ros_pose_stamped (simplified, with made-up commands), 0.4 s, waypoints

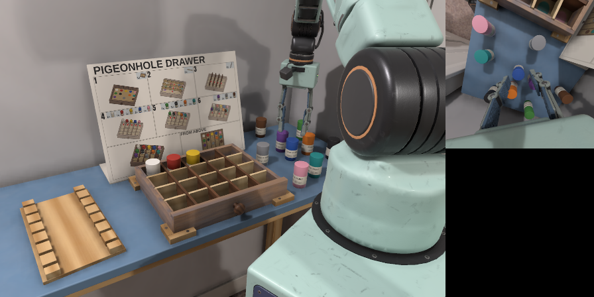R 399 -470 107, 0 2 -100, 95 32 1, 52. Camera -44 377 489, 57 -69 -44, -76 -65 2
pose: {position: {x: 0.3989, y: -0.4701, z: 0.1070}, orientation: {x: -0.584, y: -0.812, z: -0.007, w: 0.004}}
gripper: {position: 0.0518}

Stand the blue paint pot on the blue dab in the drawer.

pose: {position: {x: 0.3950, y: -0.4715, z: 0.0801}, orientation: {x: -0.584, y: -0.811, z: -0.005, w: 0.003}}
